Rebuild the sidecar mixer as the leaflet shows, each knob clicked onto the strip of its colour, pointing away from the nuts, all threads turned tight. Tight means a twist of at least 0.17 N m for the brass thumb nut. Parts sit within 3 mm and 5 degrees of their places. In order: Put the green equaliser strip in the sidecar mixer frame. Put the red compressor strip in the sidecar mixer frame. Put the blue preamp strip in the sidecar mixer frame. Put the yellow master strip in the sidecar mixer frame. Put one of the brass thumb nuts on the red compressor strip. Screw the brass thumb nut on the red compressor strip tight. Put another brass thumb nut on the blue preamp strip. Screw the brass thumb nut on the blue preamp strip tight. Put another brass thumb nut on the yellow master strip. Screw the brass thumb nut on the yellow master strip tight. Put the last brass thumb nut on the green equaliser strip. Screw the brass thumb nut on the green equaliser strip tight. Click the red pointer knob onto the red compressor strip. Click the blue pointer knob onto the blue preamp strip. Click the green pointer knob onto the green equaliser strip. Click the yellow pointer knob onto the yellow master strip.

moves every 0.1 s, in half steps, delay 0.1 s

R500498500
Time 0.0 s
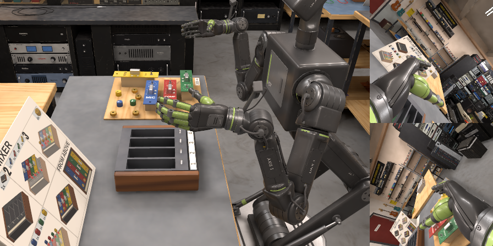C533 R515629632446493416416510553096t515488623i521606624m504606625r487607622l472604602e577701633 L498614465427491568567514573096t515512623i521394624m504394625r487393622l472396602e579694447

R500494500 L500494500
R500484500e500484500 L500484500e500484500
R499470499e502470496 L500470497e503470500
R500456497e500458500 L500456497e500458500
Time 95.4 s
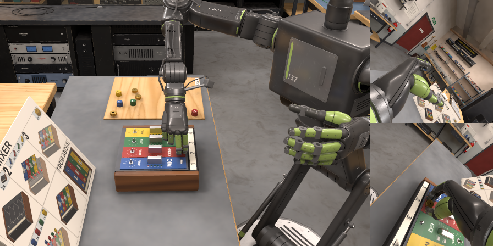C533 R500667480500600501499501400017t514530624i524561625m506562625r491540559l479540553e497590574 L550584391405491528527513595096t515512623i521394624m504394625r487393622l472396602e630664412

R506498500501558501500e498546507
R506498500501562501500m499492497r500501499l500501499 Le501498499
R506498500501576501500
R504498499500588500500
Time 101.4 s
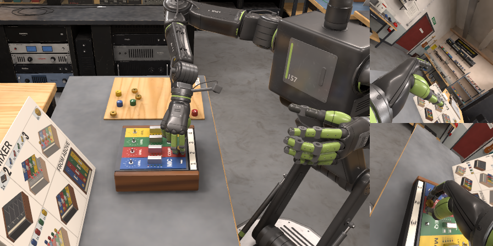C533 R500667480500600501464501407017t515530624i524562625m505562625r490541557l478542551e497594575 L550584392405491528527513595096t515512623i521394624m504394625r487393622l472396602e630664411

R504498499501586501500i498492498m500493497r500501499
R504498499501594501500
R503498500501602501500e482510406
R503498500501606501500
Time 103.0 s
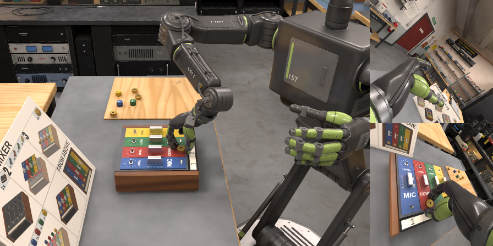C533 R501667479500600500418500557033t516523624i524571626m506571626r490541561l479540556e495594531 L551584391405491528527513595096t515512623i521394624m504394625r487393622l472396602e631664412

R500500503500468500500r500498503l500500502
R500498503500438500500r500500502l500500502e495480534
R500498503500410500500r500500502
R503498503499396499500e493476582
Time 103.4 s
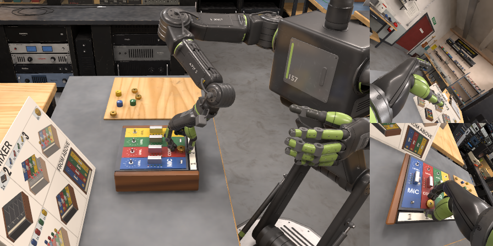C533 R500667479500600500403500525032t516523624i524570626m506571625r490540565l479540559e495592535 L551585391405491528527513595096t515512623i521394624m504394625r487393622l472396602e631664411

R503498503499392499500
R503498503497392500500e502488606
R503500503497392500500
R503498503499396499500e514488593
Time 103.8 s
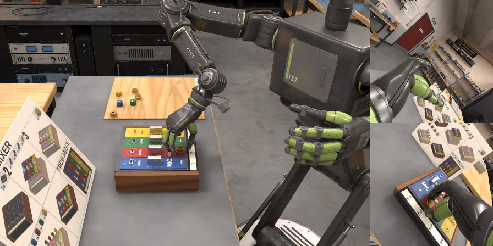C533 R501667479500600501421500438032t516523624i524570626m506571625r490540566l479540559e495588560 L551584391405491528527514595096t515512623i521394624m504394625r487393622l472396602e630664411

R503498503499402499500
R501498501497420497500e514472536
R500498500496446498500
R501498499497462500500i500500499
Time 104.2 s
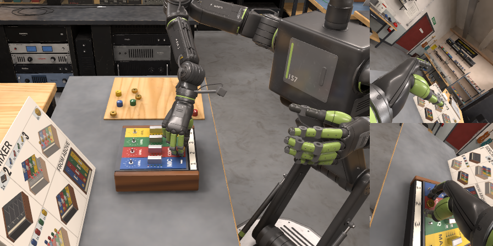C533 R501667480500600501470500405032t516523624i524570626m506571625r490540566l479540559e497583569 L550584391405491528527513595096t515512623i521394624m504394625r487393622l472396602e630664411

R501498501499466499500
R501498501499468499500
R500498500500468500500e506464473
R499498501501466501500t499505500i500497500m500495500e501492489
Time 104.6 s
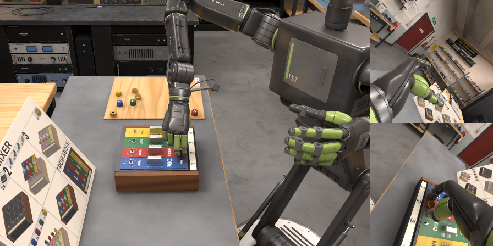C533 R501668480500600500492500400032t516523624i524570625m506571625r490540566l479540559e498578567 L550584391405491528527513595096t515512623i521394624m504394625r487393622l472396602e630664411

R500498500499462501500
R503498500499458499500t500505500i500497501m500495500e487570530
R503498503500456500500t500499500i500497501m500495500e487578525
R501498504499454501500t500499500i500496500m500495500
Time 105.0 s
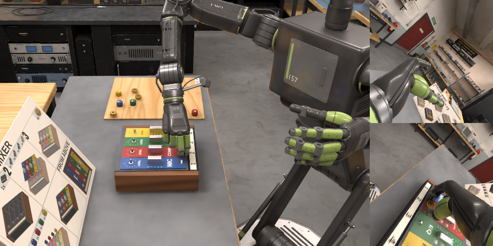C533 R501668479500600501520501402024t515527625i524567626m506565625r490540566l479540559e497583569 L551584391405491528527513595096t515512623i521394624m504394625r487393622l472396602e630664411

R501498501499448501500t500499500i500493500m500494500e492564500
R501498501500426500500i500494500m500500499e488568478
R501498504500408500500i500494500m500501499
R503498503499416499500t500502499i500498499m500497499
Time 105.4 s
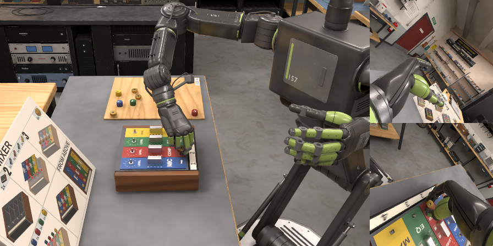C533 R501667479500600500571500429021t515526625i524561626m506563625r490540566l479540559e494600566 L551584391404491528527513595096t515512623i521394624m504394625r487393622l472396602e630664411

R501498501499450499500t500510498i499495498m500492498r500500499l500500499
R501500501501520501500t501518495i498492497m499490497r500500497l500500497
R501498501501578501500t501518495i498491497e511476557
R501498504500588500500t501514496i499493497m499493497r500500497
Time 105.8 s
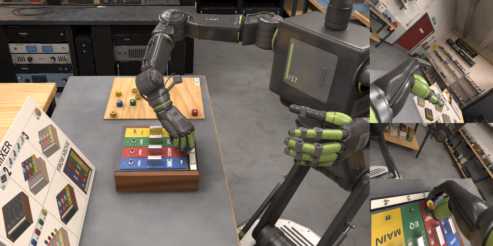C533 R501668479500600501572501431017t515528624i523560625m506560625r490540564l478540557e494601563 L550585391405491528527513595096t515512623i521394624m504394625r487393622l472396602e630664411

R501498501500576500500t501516496m500492497r500500497l501501498
R501498501501570501500t502518495i499491497m500490496l501501498
R501498501501564501500t503519494m500489495r500500497l501501498
R503498503500560500500l500500498
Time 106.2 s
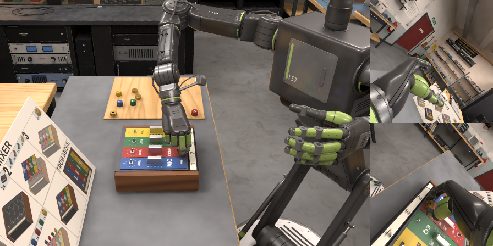C533 R500668479500600501523501403017t514529624i524560625m506561626r490540561l479541555e496595573 L551584391405491528527513595096t515512623i521394624m504394625r487393622l472396602e630664411

R503498503500556500500r500501497l500500498
R504500502500556500500
R506500503501562501500r500501498l500501498
R506500503501568501500
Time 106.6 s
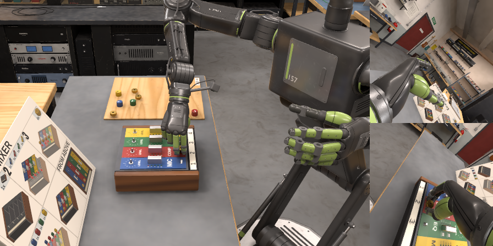C533 R500667479500600500474500403016t515529624i524560625m506562625r490541558l479541552e497592574 L550584391405491528527513595096t515512623i521394624m504394625r487393622l472396602e630664411

R503498503500572500500m499487495r499501499
R503500503501584501500
R503500503503600500500
R503498503503610500500i497489496r500501499e483516397
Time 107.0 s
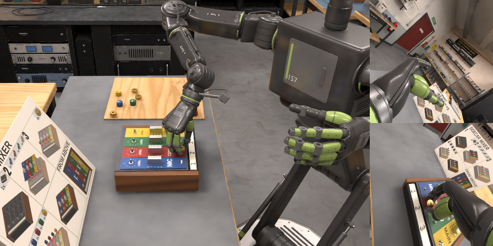C533 R500667479500600500428500430016t515530624i524560625m506561626r490542557l478542551e495596570 L551584391405491528527513595096t515512623i521394624m504394625r487393622l472396602e630664411

R503498503501612501500
R503498503503612503500e497516384
R503498503504614502500t502516495i499491496m500490495e504504388 Le499500501
R503498503503614500500t501508498i500496499m500495498e511492399 Le499500499
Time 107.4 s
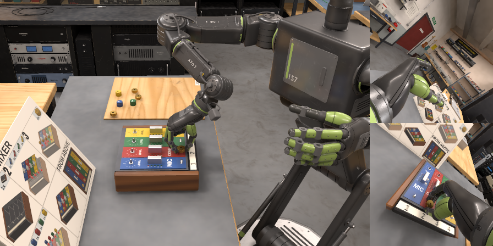C533 R500667479500600499400500507017t515529624i523560625m505561626r490543556l478542551e493600548 L550584391404491528527513595096t515512623i521394624m504394625r487393622l472396602e631664411

R503496503503610500500t501500500i500501500m499500500
R504496504503572500500t501497500i500504501m500501500
R506498503501518499500t502495500i500505500m500503500e504500486
R503498503500468500500t501492500i500510500m500508499r500499502l500499502
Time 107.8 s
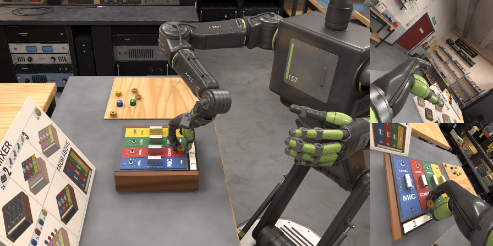C533 R501667479500600500423500564023t515526624i524563626m506564626r490543556l478542551e495601532 L551584391405491528527513595096t515512623i521394624m504394625r487393622l472396602e630664411

R500498503500432500500t500496500i500510499m501509498r500498506l500499503
R500498503500416500500i499507499m501506499r500500505l501497504
R500498503500412500500i499501500m501501500r500499503l501499505e491476565
R503500503499410499500r500500502
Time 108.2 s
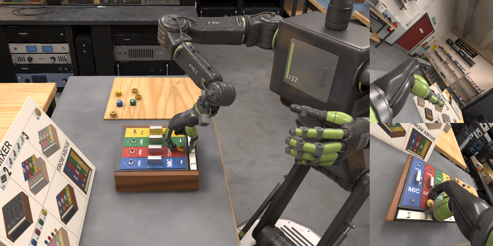C533 R501667479500600501401500511035t515522624i524572625m506572625r490541561l479539556e493596542 L551584391405491528527513595096t515512623i521394624m504394625r487393622l472396602e630664411

R503498503499410499500r500500502l500500503e499480579
R501498501497410500500r500500502
R501498501497412500500r500500502l500500502e508490587
R503498503497428500500r500500502
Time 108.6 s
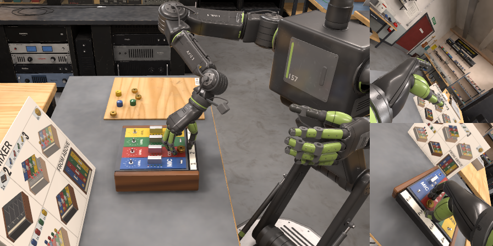C533 R501668479500600501412500453034t515522624i523571625m506571625r490541564l479539559e493593555 L551584391405491528527513595096t515512623i521394624m504394625r487393622l472396602e631664412

R501496501499448499500r500500502
R500498500499472499500
R500498500r500499501
hold
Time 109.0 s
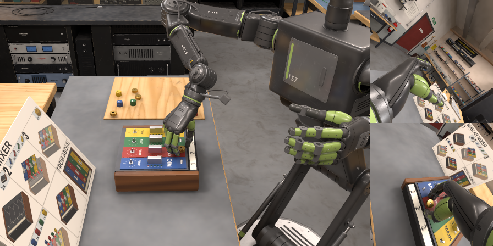C533 R501667479500600500432500427034t515522624i523571625m506571625r490541566l479539560e495593567 L551584391405491528527513595096t515512623i521394624m504394625r487393622l472396602e630664411

R501498501500500500500
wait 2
R501496501
R500494503t500501500i500498500m500498500
Rt500504500i500495500m500495500
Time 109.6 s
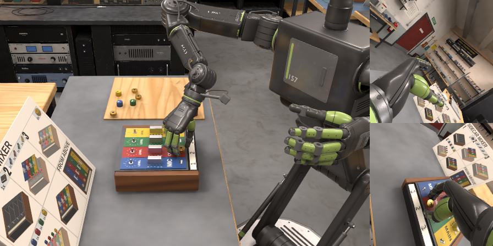C533 R501667479500600500432500427034t515522624i523571625m506571625r490540566l479539560e495593567 L551584391405491528527513595096t515512623i521394624m504394625r487393622l472396602e630664411

hold
Ri500495500m500495500
Rt500503500i500495500m500495500
Ri500495500m500495500
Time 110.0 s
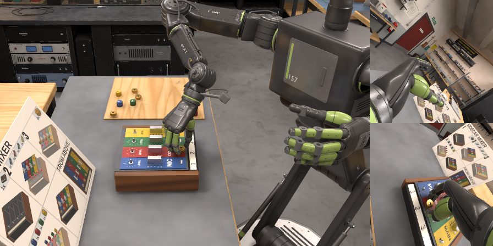C533 R500667480500600500432500427025t515526624i523566625m506566625r490540566l479539560e495592567 L551584391405491528527513595096t515512623i521394624m504394625r487393622l472396602e630664411

Rt500503501i500497500m499500500
R504498502t500503501i500501500m500501500
Rt500501500i500498499m500498499
Rt501511497i499492498m500492498r500500498l500500498
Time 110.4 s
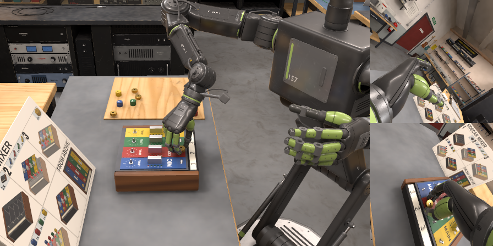C533 R500667479500600500432500427021t515528625i524564626m506565626r490540566l479539560e495592567 L550584391405491528527513595096t515512623i521394624m504394625r487393622l472396602e630664411

Rt502520492i498487496m499487495r500500497
Rt502526490i498485495m499485494r500500497l501500497
Rr500500497
R500498503500520500500i498486495m500485493r500500497l501501498
R500498503500550500500t502525490r500500497l501500498e493500453
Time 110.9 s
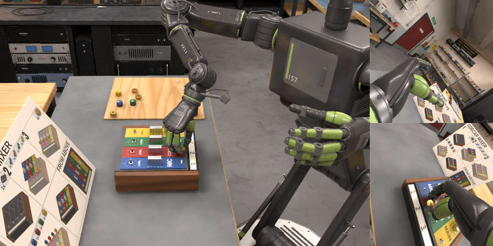C533 R501667479500600500432500427016t516531624i524561625m506563625r490540563l479539557e495592567 L551584391405491528527513595096t515512623i521394624m504394625r487393622l472396602e630664411

R500498503501566501500m500484493r500500497l500500498
R500498503501568501500l500500498
R500498503501568501500t506525490r500501497l500500498e495508429
R501498504500570500500
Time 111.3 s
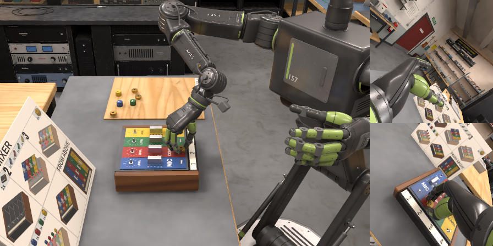C533 R501667479500600500407500462015t511531623i525559625m507563625r490540559l479540554e493594556 L551585391404491528527513595096t515512623i521394624m504394625r487393622l472396602e631664411

R500498506500570500500t510525491l500501498
R500498506503568500500t512525491r499501499e503510441
R501498504503548500500
R501498504500522500500t514526490r500501499l500501499
